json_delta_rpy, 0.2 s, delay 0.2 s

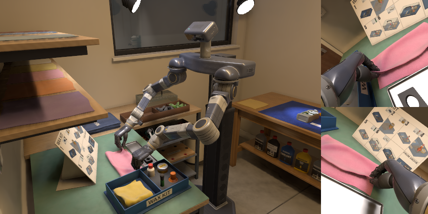R 518 -218 836, 18 13 -97, 98 1 18, 0, tips 17 42 125, 24 52 126, 7 48 125, -10 43 56, -22 42 51. L 527 25 835, 18 -10 -98, -98 7 -19, 0, tips 13 -38 126, 23 -50 125, 6 -50 125, -10 -43 55, -22 -42 50. Base. Camera 955 988 1576, -49 -80 -35, -85 53 -3

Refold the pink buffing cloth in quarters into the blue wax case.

{"right": {"position": {"x": -1.6, "y": -0.6, "z": -2.0}, "rotation": {"roll": -0.3, "pitch": -0.4, "yaw": 0.0}}, "left": {"position": {"x": -2.2, "y": 0.6, "z": -2.4}, "rotation": {"roll": 0.3, "pitch": -0.7, "yaw": 0.0}}}
